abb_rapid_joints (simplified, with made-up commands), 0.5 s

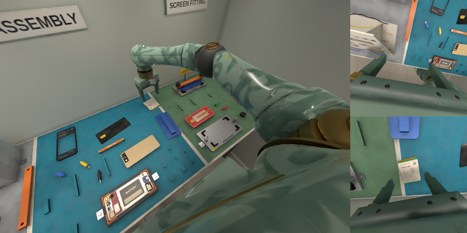R joints 96 21 -101 52 123 -95 50, 634 -205 893, 0 0 -100, -17 99 0, 79. L joints 134 77 -101 125 157 -131 97, 361 346 1099, 1 0 -100, 0 -100 0, 110. Torso joints 298. Base. Camera 145 -43 1328, 52 -35 -78, -55 -83 0
T_ROB_R: MoveAbsJ [95.6,20.6,-100.6,51.6,123.5,-94.7,49.7], v10, fine, tool0;
T_ROB_R: g_MoveTo 79.1;
T_ROB_L: MoveAbsJ [133.8,77.2,-101.3,125.1,156.7,-130.6,97.0], v10, fine, tool0;
T_ROB_L: g_MoveTo 110.0;
Set_torso [298.1];
Set_base [0.0,0.0,0.0];

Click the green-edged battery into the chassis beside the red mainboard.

T_ROB_R: MoveAbsJ [90.5,18.5,-99.9,47.2,119.5,-89.7,45.8], v100, fine, tool0;
Set_base [-0.1,0.0,0.0];
